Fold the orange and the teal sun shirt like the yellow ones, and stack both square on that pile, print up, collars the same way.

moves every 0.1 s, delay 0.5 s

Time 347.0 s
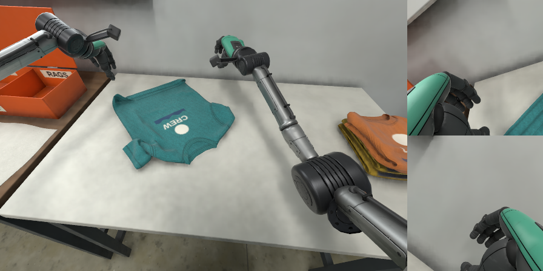C548 R515570414475573563488433573038t515520624i521573625m504574625r488573622l472575609e556572288 L418572391503596526527525407038t515480625i521427626m504427625r487426622l472424609e394539275 E496536

L481500487499495500500 B498511475
L481500487500495500500 B498511475
L482500486500495500500 B498510475
L482500486500495500500 B498510476
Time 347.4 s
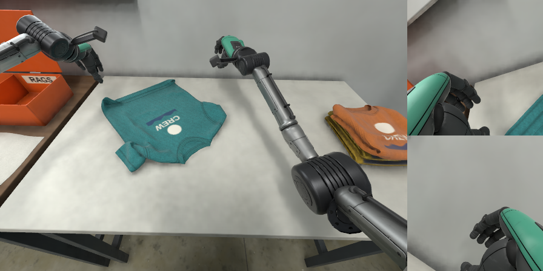C548 R515570414475573563488433573038t515520624i521573625m504574625r488573622l472575609e556572288 L409572386501596527534525409038t515480625i521427626m504427625r487426622l472424609e389539270 E496536

L483499487500496500500 B498511476
L483499487500496500500 B498511476
L483500486499495500500 B498510477
L484500486499495500500 B498510478
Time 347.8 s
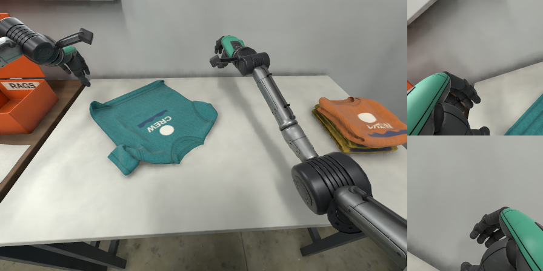C548 R515570414475573563488433573038t515520624i521573625m504574625r488573622l472575609e557572288 L401572380499596526541525412038t515480625i521427626m504427625r487426622l472424609e385539264 E496536

L486500486500496500500e492495487 B498510478
L485500486500496500500 B498509478
L486499487500496500500 B498509479
L488500487500496500500 B498509480
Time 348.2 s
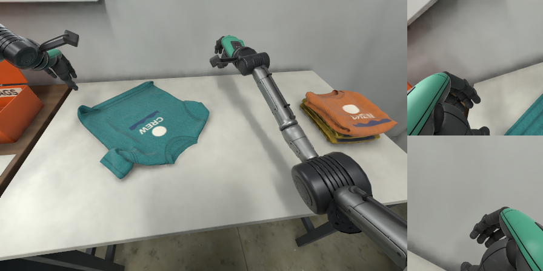C548 R515570414476573563488433573038t515520624i521573625m504574625r488573622l472575609e557572288 L394572374497596526547524415038t515480625i521427626m504427625r487426622l472424609e381539259 E496536

L488500487500496500500 B499508481
L487500488500496500500 B499507482
L490499489500497500500 B498507483
L490499489499497500500 B498507484
